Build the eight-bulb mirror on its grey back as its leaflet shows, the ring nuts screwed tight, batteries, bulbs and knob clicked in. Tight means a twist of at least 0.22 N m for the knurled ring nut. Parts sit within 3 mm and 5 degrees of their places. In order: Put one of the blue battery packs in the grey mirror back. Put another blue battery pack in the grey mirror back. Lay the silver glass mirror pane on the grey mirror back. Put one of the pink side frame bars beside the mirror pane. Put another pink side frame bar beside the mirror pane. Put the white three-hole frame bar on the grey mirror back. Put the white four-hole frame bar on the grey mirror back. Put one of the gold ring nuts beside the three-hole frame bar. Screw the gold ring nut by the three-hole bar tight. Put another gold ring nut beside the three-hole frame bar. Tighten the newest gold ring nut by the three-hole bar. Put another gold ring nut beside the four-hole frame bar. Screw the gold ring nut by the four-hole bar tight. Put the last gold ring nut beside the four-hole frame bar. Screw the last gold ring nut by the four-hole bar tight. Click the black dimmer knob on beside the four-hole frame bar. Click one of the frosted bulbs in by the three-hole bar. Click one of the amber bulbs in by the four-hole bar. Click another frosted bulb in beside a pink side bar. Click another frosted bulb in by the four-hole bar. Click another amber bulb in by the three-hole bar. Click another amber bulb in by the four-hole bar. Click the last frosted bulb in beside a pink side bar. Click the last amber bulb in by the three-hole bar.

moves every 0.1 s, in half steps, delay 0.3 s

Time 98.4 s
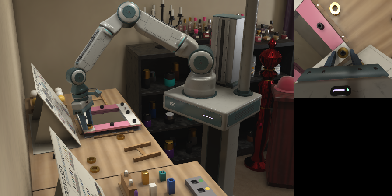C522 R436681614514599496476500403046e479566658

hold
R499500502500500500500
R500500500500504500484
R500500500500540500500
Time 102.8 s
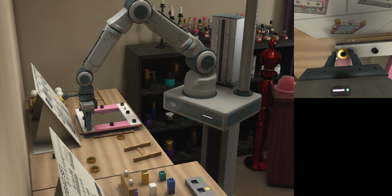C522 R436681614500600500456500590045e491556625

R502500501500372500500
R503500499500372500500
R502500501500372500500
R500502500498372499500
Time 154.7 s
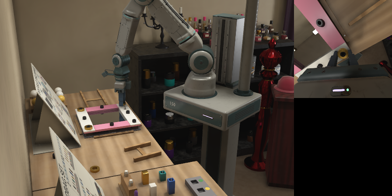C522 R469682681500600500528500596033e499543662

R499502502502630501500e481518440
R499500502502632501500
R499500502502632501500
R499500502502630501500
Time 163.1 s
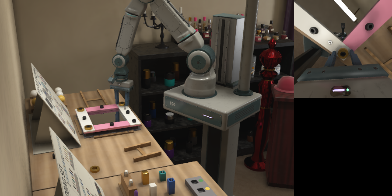C522 R469682681500600500405500531045e502543673

R500500500498380499500
R499500502500422500500
hold
R501500498500496500500
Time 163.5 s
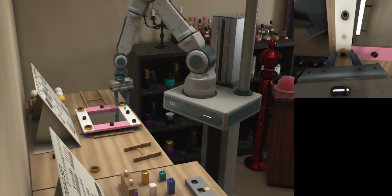C522 R469682681501600500416501445045e504543681

hold
hold
R500500500500550500485
R500500500500600500500
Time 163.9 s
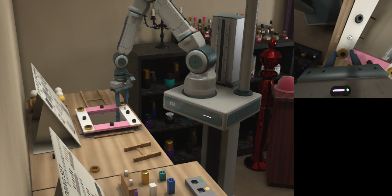C522 R469682681501600500432500427045e505544685

R500500500502628501500
R500500500502630501500
R500500500500628500500
R500500500500628500500
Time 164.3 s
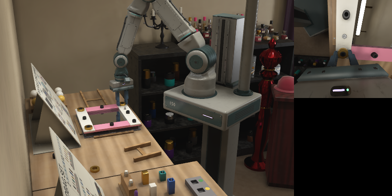C522 R469682681501600500407500462033e505544682

R500500500500628500500
R500500500500628500500
R500500500502628501500e485502450
R500500500502628501500
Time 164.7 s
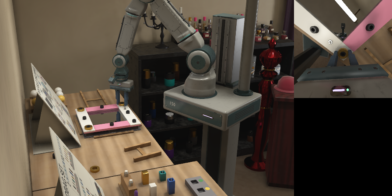C522 R469682681500600500413500549033e502543674

R498500499502628501500
R500500500500628500500
R499500502502628501500
R499500502503628499500
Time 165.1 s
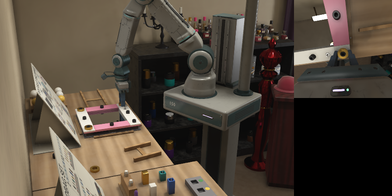C522 R469682681500600500484500599033e499543665

R499498502500628500500
R499498502502630501500
R499498502502628501500
R499498502502628501500
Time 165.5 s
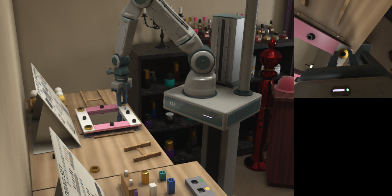C522 R469683681501600500567500574033e496544657

R499498502502628501500
R499498502502628501500
R499498502502628501500
R500498500502628501500
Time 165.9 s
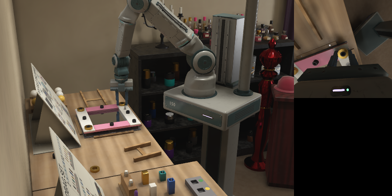C522 R469683681501600500600499493033e493547647

R500498500502630501500
R500498500502614501500
R500498500502530501500
R500498500500436500512
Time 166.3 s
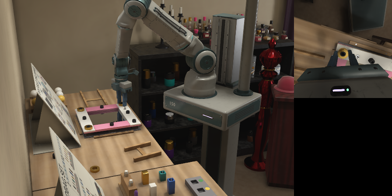C522 R469683681501600500557499418033e491552636

R500498500500382500500
R500500500500370500500
R501500498501370498500
R502500501501370498500
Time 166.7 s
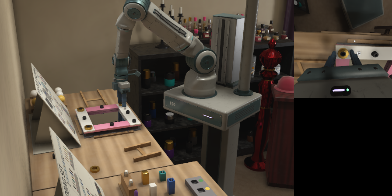C522 R469683681501600500554499416045e490553634

R500500500498372499500
R500500500498372499500
R500500500498372499500
R500500500500372500500
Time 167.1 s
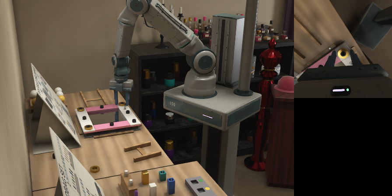C522 R469683681501600501600500490045e493548643

R502500501500372500500
R501500498500372500500
R501500498498372499500
R500500500499372497500
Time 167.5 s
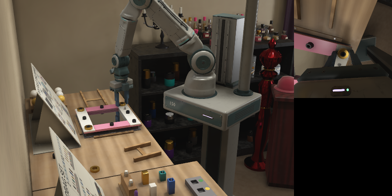C522 R469683681500600500570500572045e496545654

R500500500501372498500
R500500500500372500500
R502500501498372499500e512498536
R501500503498372499500
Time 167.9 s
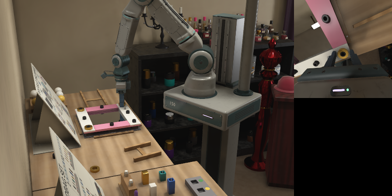C522 R469683681501600500487500599045e498543663

R500500500500372500500
R501498498500372500500
R501500498500372500500
R500500500498372499500
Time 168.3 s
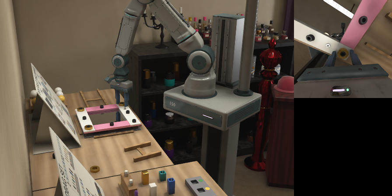C522 R469683681501600500415501552045e501543670

R500500500498372499500
R499500502498380499500
R500500500500422500500
R500500500500468500500
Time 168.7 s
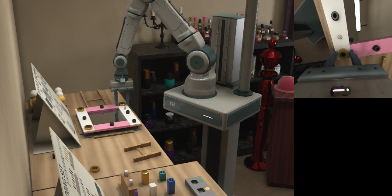C522 R469683681501600500406501465045e503543678

hold
hold
hold
R500500500500548500482
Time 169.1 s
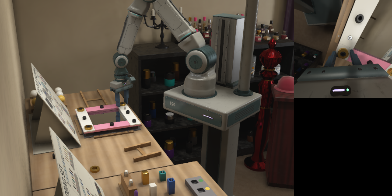C522 R469682681501600500432501427045e505544684

R501500498500596500500
R501500498502622501500
R500500500502624501500
R500500500502624501500
R500500500500624500500
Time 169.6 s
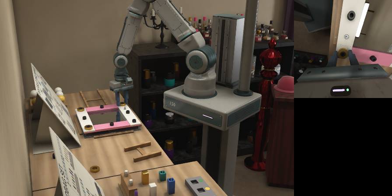C522 R469683681501600500413501451035e504544682

R500500500500624500500e486498455
R500500500502624501500
R500500500502624501500
R500500500502622501500
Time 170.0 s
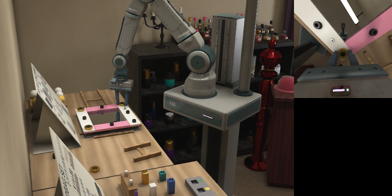C522 R469683681501600500406501535035e502543674

R500500500502622501500
R500500500502624501500
R500500500502624501500
R500500500502624501500
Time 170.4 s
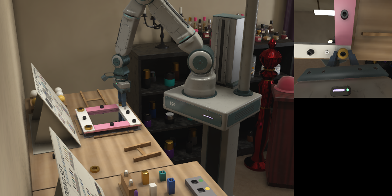C522 R469683681501600500466501594035e499543666

R500500500503622499500
R500500500503622499500
R500500500503622499500
R500498500503624499500
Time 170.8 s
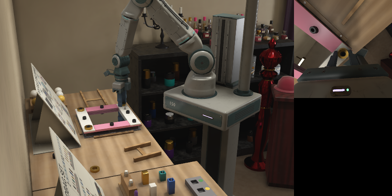C522 R469683681500600499549500587035e497544658

R500498500503624499500
R500498500500624500500
R500498500500622500500
R500498500500624500500
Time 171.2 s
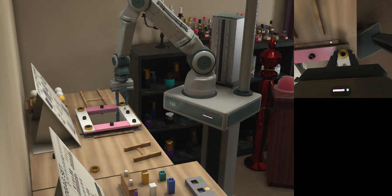C522 R469683681500600500598500519035e494547648

R500498500502626501500
R500500500502620501500
R500500500502592501500
R500500500500492500500
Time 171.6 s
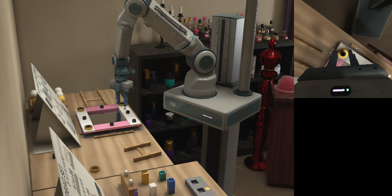C522 R469683681501600500579499439034e491551638

hold
hold
hold
hold
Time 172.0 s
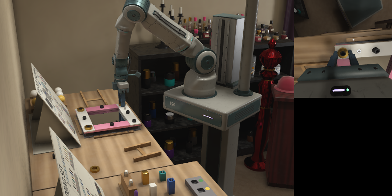C522 R469683681501600500540500408034e490554633

R502500501500498500513
hold
R500498500
hold
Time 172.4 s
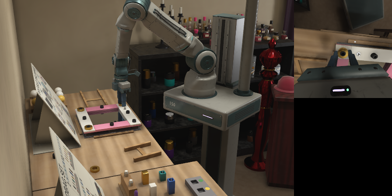C522 R469683681501600500550499413033e490553634

hold
hold
R500474500
R500450493500496500500
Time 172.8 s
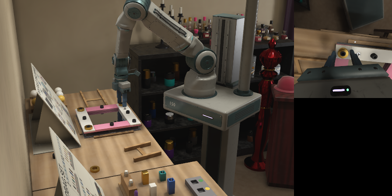C522 R469683681501600500551499414046e490553634

R496442462500472500500
R493456426500442500500
R487474394501420498500
R486488377500412500500
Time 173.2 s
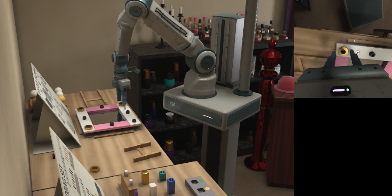C522 R469678680500600500552499414046e493550633

R484496369500410500500
R484500369500410500500
R484504369500410500500
R484506369500410500500
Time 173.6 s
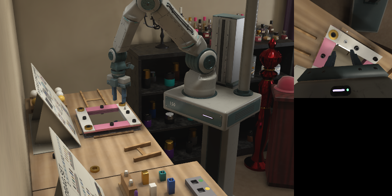C522 R467672662501600500586500449046e504543625

R484508369500408500500
R486508370500408500500
R486510370498410499500
R485510372498410499500
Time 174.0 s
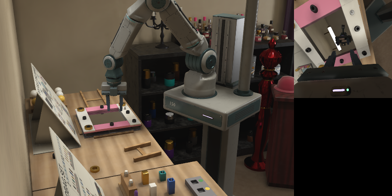C522 R464672636500600501600500510046e510542616

R483512370500410500500
R484512369499410502500
R486512370498410499500
R485512372498410499500
